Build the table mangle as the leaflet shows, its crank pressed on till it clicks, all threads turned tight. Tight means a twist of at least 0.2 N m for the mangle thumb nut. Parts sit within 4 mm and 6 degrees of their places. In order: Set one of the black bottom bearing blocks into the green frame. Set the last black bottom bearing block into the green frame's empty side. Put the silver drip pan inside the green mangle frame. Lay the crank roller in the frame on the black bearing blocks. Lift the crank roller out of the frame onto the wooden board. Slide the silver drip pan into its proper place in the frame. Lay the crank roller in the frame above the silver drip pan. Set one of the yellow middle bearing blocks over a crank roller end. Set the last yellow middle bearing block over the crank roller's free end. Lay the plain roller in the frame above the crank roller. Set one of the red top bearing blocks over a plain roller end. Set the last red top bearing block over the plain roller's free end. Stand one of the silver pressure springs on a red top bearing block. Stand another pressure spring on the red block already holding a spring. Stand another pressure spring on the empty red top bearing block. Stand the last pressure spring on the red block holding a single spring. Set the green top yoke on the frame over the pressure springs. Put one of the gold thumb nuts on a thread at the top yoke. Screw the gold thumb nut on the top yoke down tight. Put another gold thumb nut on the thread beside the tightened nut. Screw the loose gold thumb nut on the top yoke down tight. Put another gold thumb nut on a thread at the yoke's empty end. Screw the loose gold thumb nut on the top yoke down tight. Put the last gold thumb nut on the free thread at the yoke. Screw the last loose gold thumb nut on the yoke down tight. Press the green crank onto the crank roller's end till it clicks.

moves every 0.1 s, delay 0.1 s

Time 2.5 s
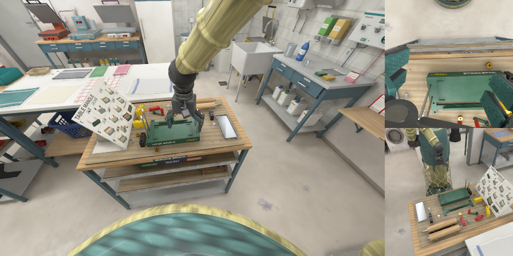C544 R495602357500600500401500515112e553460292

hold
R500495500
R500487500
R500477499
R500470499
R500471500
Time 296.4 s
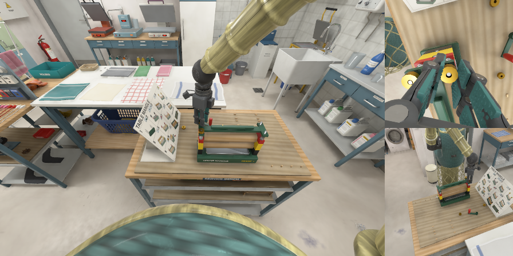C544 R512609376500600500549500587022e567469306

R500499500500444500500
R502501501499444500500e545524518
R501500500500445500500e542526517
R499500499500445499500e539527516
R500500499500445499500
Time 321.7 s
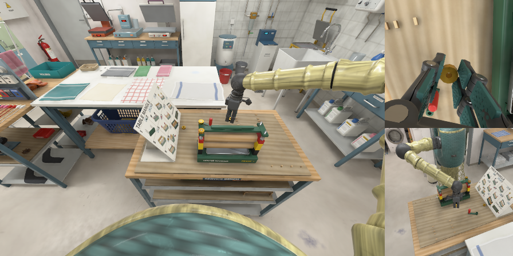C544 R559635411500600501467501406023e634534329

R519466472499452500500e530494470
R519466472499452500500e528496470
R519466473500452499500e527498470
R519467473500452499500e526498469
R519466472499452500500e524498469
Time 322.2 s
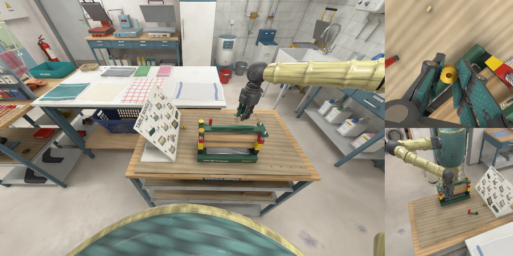C544 R570617396500600501553501415023e651531313

R519466472499452500500e523499469
R519467473499452499500e522501470
R518473474499454499500e519504474
R516483478499459500500e517506477
R510498486499471500500e511507486
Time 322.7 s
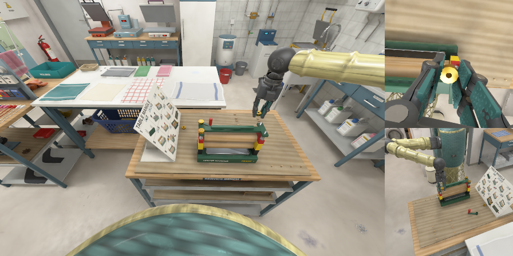C544 R580600382500600501599500486023e663531297

R504511494499484500500e505508496
R500511498499493499500
hold
hold
hold
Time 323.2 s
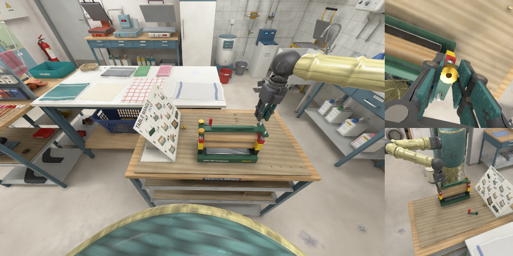C544 R583603379500600500600500508023e666534293

hold
hold
hold
hold
R501500498
R502501496
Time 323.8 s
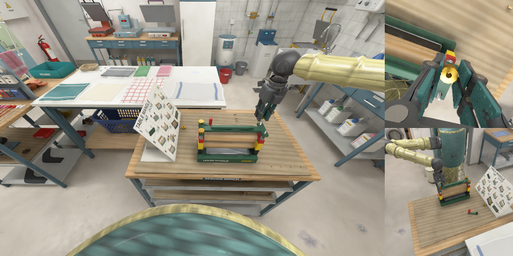C544 R583603379500600500600500508023e666534293

R502501495501500501500
R502501495
R502503496500500500500
R501504497
R500505499
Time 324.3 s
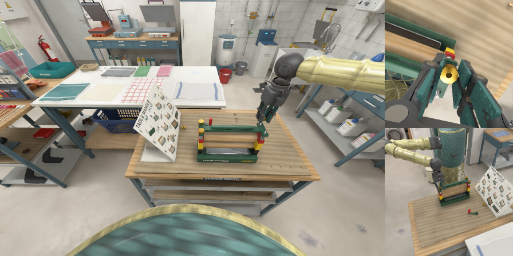C544 R584604377500600501600500508023e668535291

R499505499
R499506500
R499506500
R499499500
R500497500
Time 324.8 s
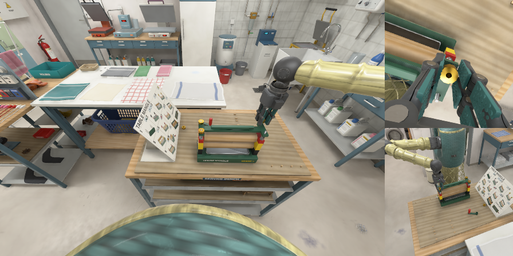C544 R584607377500600500600500508023e668535291

hold
hold
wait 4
R500501500
hold
R500502501
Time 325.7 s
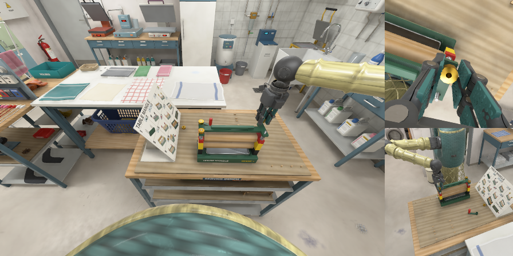C544 R584606377500600500600500508023e669535291

hold
R499502501
hold
R499501500
hold
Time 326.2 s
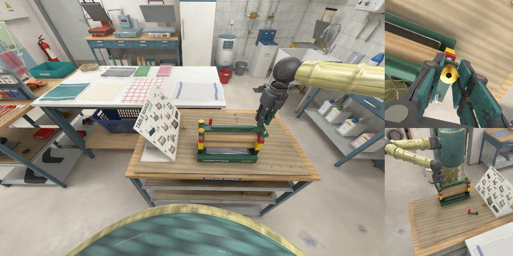C544 R584607377500600500600500508023e668535291

R499500499
R500501499
hold
R500501500
R500501500
R500501501
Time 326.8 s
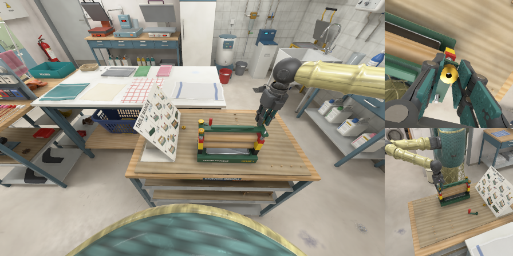C544 R584608377500600500600500508023e669536291

R500501501
R500502501
R500502501
R499501502
R499501502
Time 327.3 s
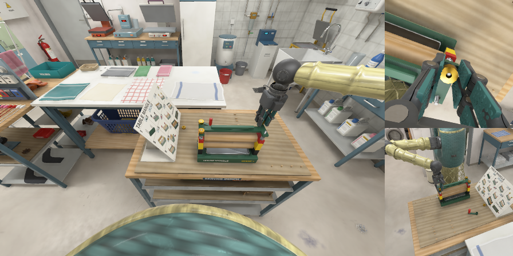C544 R584609377500600500600500508023e669536291

R499501501
R499502501
hold
R500501501
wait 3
R500501501501500500500
hold
R500502501
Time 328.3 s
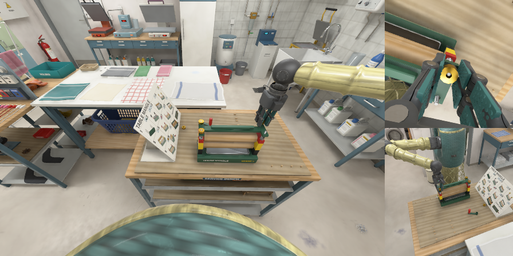C544 R584609377500600500600500508023e669536291

hold
R500500500500500500500
R500500501
hold
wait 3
R500500501500504500492
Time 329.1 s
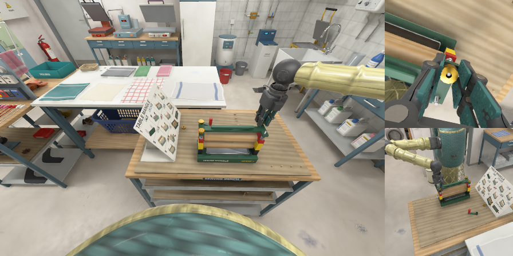C544 R584609377500600501600500508023e669536291

R500500501500522500500
R500500501500541500500e498493499
R500500501500551500500
R500500501500553500500e498492499
R500500501500553500500
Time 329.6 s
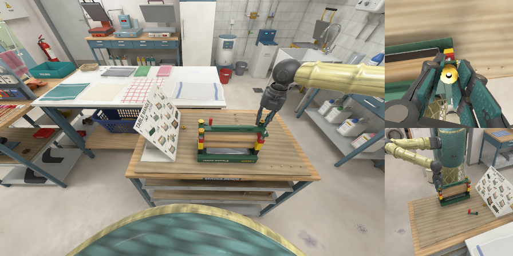C544 R584609377500600501587500450023e668533291

R500500501500553501500e497492499
R500500501500553501500
R500500501500554501500e497491498
R500500501500554500500
R500500501500553500500e496490499
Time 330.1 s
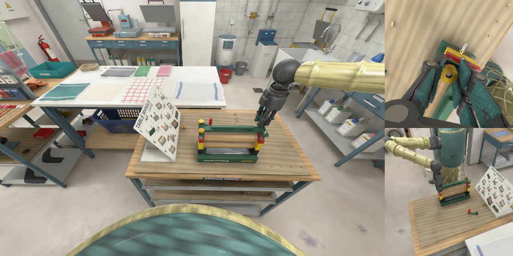C544 R584609377500600500507501400023e666528290

R500500501500553500500
R500500501500553501500e496490499
R500500501500553501500
R500500501500553500500e495489499
R500500501500554500500
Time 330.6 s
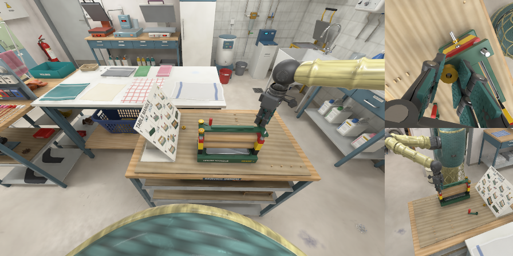C544 R584609377500600501421500438022e663522290

R500500501500553501500e493487499
R500500501500553501500e493487499
R500500501500553501500
R500500501500553501500e491485500
R500500501500554501500
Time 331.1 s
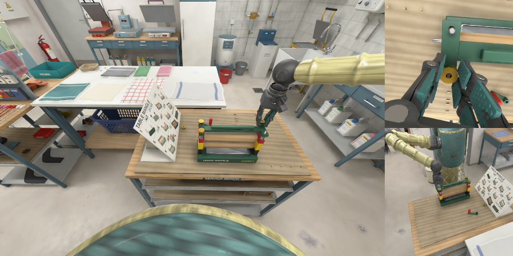C544 R584609377500600501405500530022e659514289

R500500501500554501500e490484499
R500500501500554501500e490484499
R500500501500555501500e488483499
R500500501500556501500
R500500501500556501500e484479499
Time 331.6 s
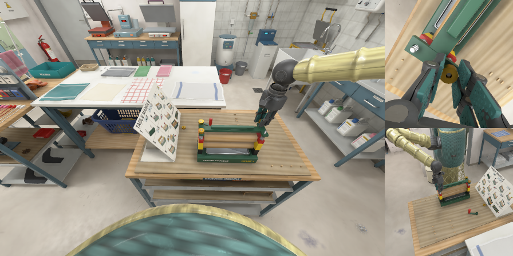C544 R584609377500600501474499597022e654505289

R499500501500556500500e483479500
R499500501500552500500
R500500501500533500500
hold
hold
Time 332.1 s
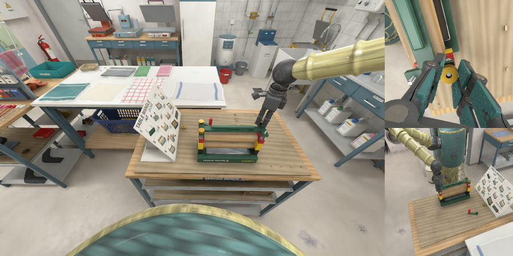C544 R585609377500600501551499586022e645494288

R500500501500501500500
hold
hold
R500500500
hold
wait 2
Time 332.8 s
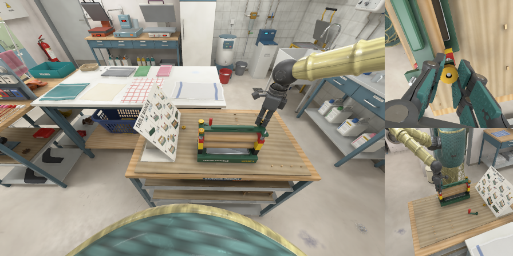C544 R585609377500600501552499585022e644494288

R499500501500477500511e510511500
R499500501501454500500e519521500
R500500501501445500500e521524500
R500499500500445499500e518523501
R499500500500445499500
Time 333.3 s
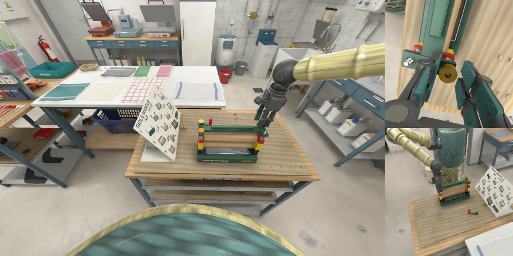C544 R584609377500600501491499600033e650501288

R499500500500445499500e515521500
R499500500500446500500
R500500500500447500500e512519501
R500499500500447499500
R499500500501447499500e510517501
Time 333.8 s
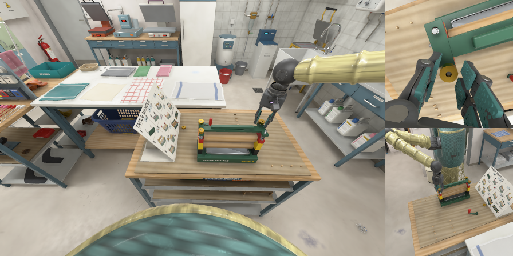C544 R584609377500600501411499546033e657511289

R499499500501448500500
R500500499500448500500e509517501
R500500500500447499500
R499500500500447499500e506514502
R499499500500447499500
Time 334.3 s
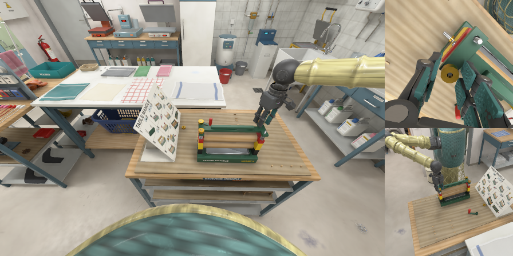C544 R584609377500600501413500451033e662519289

R499500499500448499500e506513501
R499499500501448500500
R500500500500448500500e506513500
R500499500500447499500
R499500500500447499500e505511501
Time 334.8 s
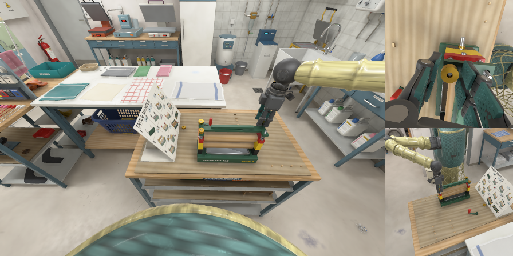C544 R584608377500600501492501400033e665526290

R499500500500447499500
R499500500500448500500e504511501
R499500500500448500500
R500499500501447500500e504510500
R500499500501447499500
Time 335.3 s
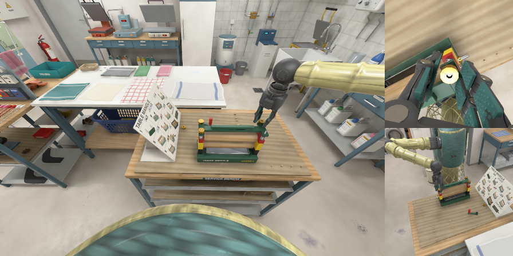C544 R584608377500600501578501438033e667531291

R499499500500448499500e504511501
R499500499500451499500
R500501500500469500500
R499500500500489500500
R499499500
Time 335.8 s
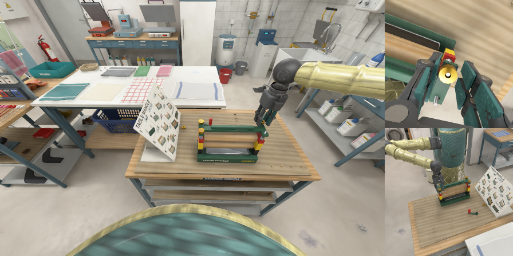C544 R584608377500600501600500509033e668536291

R499499500500500500500
hold
R500500500500504500481
R499500500500521500500
R499500500500540500500e498494500
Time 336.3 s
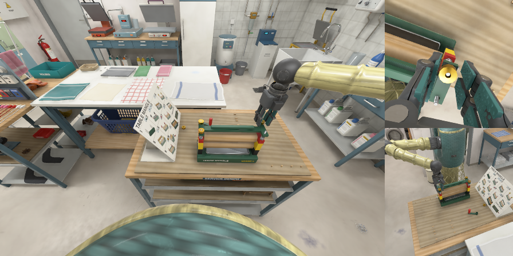C544 R584608377500600501600500504027e668535291

R500499500500550500500
R500499501500553501500e498492498
R499499501500553501500
R499499501500554501504e497492499
R499499501500554501500
